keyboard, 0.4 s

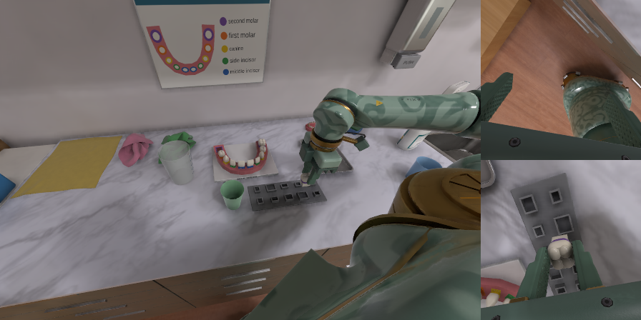R 200 397 332, 0 100 1, 10 1 -99, 28. L -457 451 -42, 0 100 0, 79 0 62, 110. Base. Head -38 45. Camera 507, 0 71 71, 100 0 0

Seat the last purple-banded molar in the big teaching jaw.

R> a49 r8 w35 e14 x9
